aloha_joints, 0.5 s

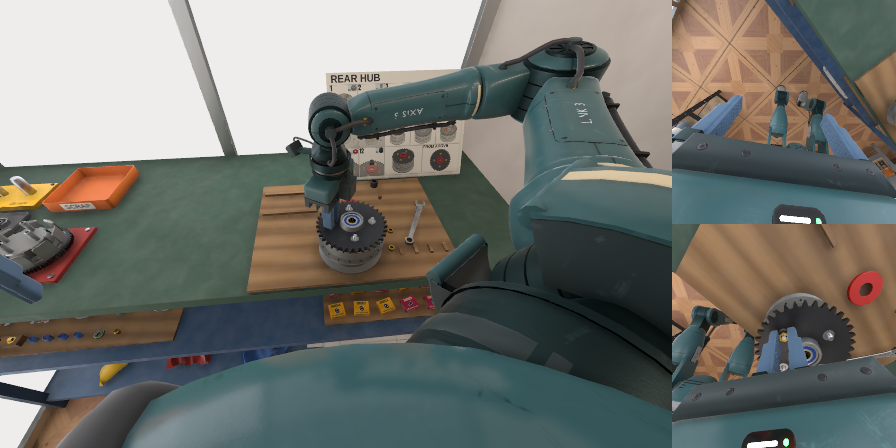R joints 107 63 -111 120 -87 80 -152, 386 -265 113, 0 0 -100, 46 -89 0, 12. L joints 106 48 -82 116 -71 103 -109, 377 177 261, 0 0 -100, 0 -100 0, 110. Torso joints 407. Base. Head -38 47. Camera 92 -49 485, 54 -42 -73, -61 -79 0
[1.844, 0.834, -1.424, 2.018, -1.247, 1.799, -1.904, 1.00, 1.860, 1.107, -1.945, 2.103, -1.519, 1.404, -2.652, 0.11, 0.407, 0.000, 0.000, 0.000, -0.662, 0.814]

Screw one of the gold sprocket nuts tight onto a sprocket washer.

[1.846, 0.833, -1.423, 2.017, -1.245, 1.801, -1.904, 1.00, 1.874, 1.105, -1.959, 2.100, -1.511, 1.401, -1.965, 0.00, 0.406, 0.000, 0.000, 0.000, -0.659, 0.813]
